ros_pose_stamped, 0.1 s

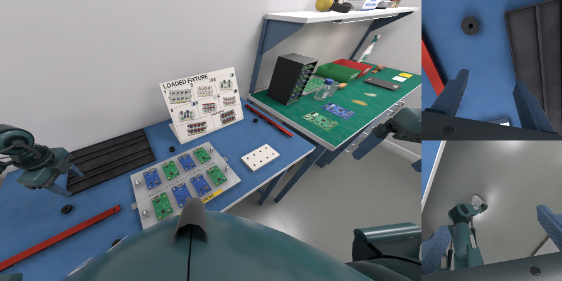R 266 -446 269, 0 0 -100, -39 -92 1, 110. L 380 430 101, 0 0 -100, 100 -3 0, 58. Base. Camera 109 -8 537, 70 -7 -72, -10 -99 0
right_pose: {position: {x: 0.2658, y: -0.4457, z: 0.2688}, orientation: {x: 0.980, y: -0.198, z: -0.002, w: 0.002}}
right_gripper: {position: 0.1100}
left_pose: {position: {x: 0.3801, y: 0.4300, z: 0.1008}, orientation: {x: -0.717, y: -0.697, z: 0.002, w: 0.001}}
left_gripper: {position: 0.0580}
base: {forward: 0.0000, left: 0.0000, turn_left: 0.000}

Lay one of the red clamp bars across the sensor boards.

right_pose: {position: {x: 0.2660, y: -0.4458, z: 0.2687}, orientation: {x: 0.980, y: -0.197, z: -0.003, w: 0.001}}
left_pose: {position: {x: 0.3801, y: 0.4298, z: 0.1007}, orientation: {x: -0.717, y: -0.697, z: 0.003, w: 0.001}}
base: {forward: 0.0173, left: -0.0260, turn_left: 0.121}
